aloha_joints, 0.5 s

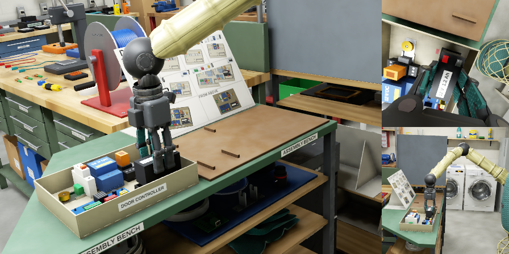R joints 125 14 51 94 -54 -63 -28, 753 49 74, 0 0 -100, -100 4 0, 43. Torso joints 541. Camera -14 570 487, 72 -59 -35, -66 -75 -10
[2.177, 0.237, 0.893, 1.639, -0.946, -1.100, -0.487, 0.38, 0.541]

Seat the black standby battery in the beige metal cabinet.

[2.173, 0.232, 0.889, 1.641, -0.948, -1.091, -0.483, 0.29, 0.541]
